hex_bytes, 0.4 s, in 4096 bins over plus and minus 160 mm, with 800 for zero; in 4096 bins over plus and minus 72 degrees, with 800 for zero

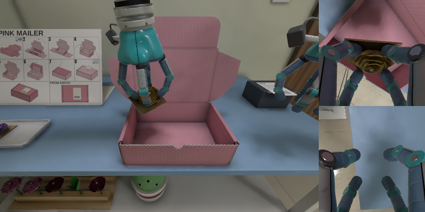R 280 134 231, -12 99 4, 72 6 69, 45, tips 0 -29 123, 29 0 123, 0 29 123, -29 0 123. L -25 132 265, 9 99 10, -2 -10 99, 39, tips 0 26 122, 26 0 122, 0 -26 123, -26 0 123. Base. Head 0 32. Camera 287, 0 53 85, 100 0 0

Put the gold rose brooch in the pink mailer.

800800800800800800A4580080080080080080080080080080080080041E81390887B7D54F0CE9800800800800800800800800800800800800800800800800800
